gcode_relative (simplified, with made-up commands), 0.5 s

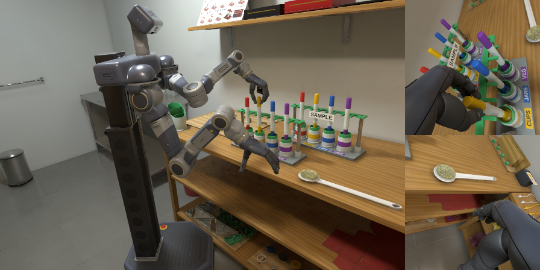R 481 -321 130, 0 0 -100, 100 0 0, 96, tips 15 -12 123, 21 106 124, 4 106 125, -13 107 122, -28 104 102. L 542 126 263, -1 1 -100, -96 27 1, 13, tips 16 -32 124, 24 -59 125, 7 -61 125, -10 -42 56, -22 -42 51. Base. Camera 383 -1173 602, -10 93 -36, 99 7 -9

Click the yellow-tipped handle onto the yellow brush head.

T2 G91 G1 X0.0 Y0.3 Z-4.8 A0.0 B0.0 C0.0 S0.0
T2 M100 (thumb) 0.5 -8.5 -4.6
T2 M100 (index) -1.6 5.8 -2.7
T2 M100 (middle) -0.2 5.4 -2.8
T2 M100 (ring) -0.7 -1.2 -1.1
